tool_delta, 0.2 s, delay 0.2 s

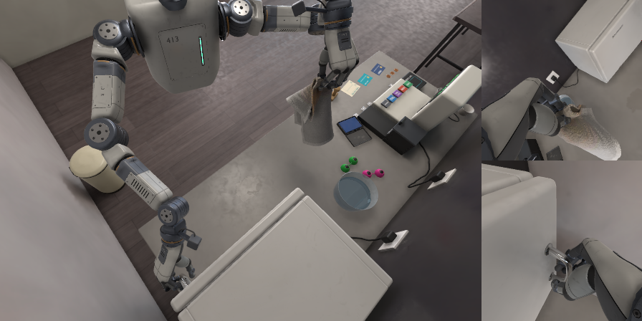R -115 739 -10, 42 84 -35, -65 0 -76, 17, tips 15 30 124, 21 59 126, 4 64 125, -12 60 122, -27 63 109. L 250 467 472, 0 100 0, -36 -1 93, 0, tips 16 -37 124, 22 -51 126, 3 -48 125, -12 -47 122, -28 -49 110. Camera 929, 5 89 44, 100 -5 0

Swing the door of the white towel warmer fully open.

R500500500500500500485t499508500i500492500m500491501r500490500l500492500 L500500499t506457474i496528485m502512493r500500500l500500500
